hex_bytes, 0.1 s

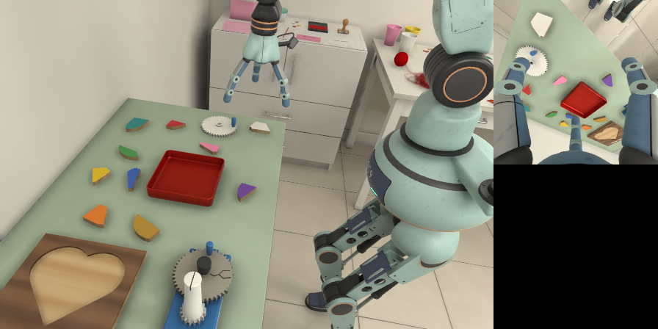R 61 408 810, 0 100 0, 1 0 -100, 142, tips 0 -82 147, 71 41 147, -71 41 147. Base. Camera 606, 6 62 78, 100 -9 0

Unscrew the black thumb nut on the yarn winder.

7CB8C88008008009C706B8008598007B37DA80084D7DA800800800800
